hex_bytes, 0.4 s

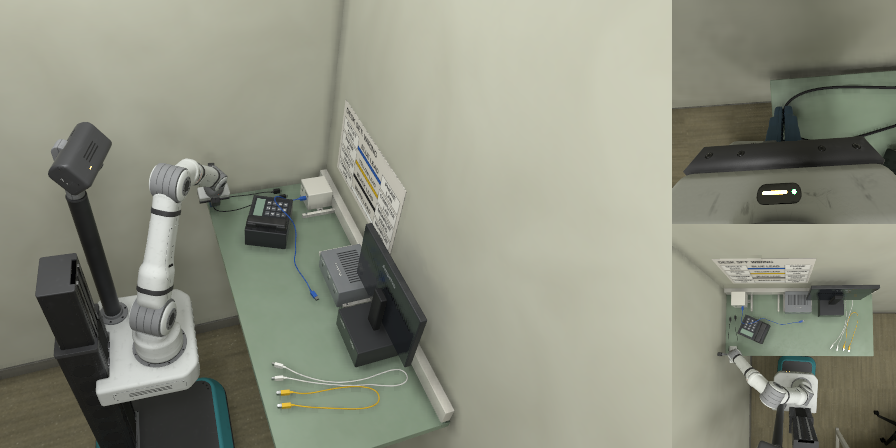R -334 1443 1539, -14 91 39, 94 0 35, 2. Base. Camera 1458, 7 70 71, 100 -10 0

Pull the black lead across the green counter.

9838BF405800800800FFF800800800
